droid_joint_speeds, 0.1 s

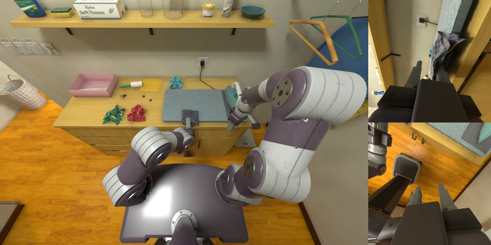R joints 14 0 26 115 -1 39 -48, 351 -262 1111, 0 0 -100, 57 -82 0, 44. L joints -46 54 73 46 47 -86 -95, 491 -27 943, 100 1 0, 0 0 -100, 40. Torso joints 815. Base. Head 0 57. Camera 12 -2 1677, 54 0 -84, 0 -100 0

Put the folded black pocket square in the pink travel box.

[0.00, 0.00, 0.00, 0.00, 0.00, 0.00, 0.00, 0.53, 0.05, 0.06, -0.04, -0.04, -0.05, 0.02, -0.02, 0.58, 0.000, 0.000, 0.000, 0.00, 0.00, 0.00]
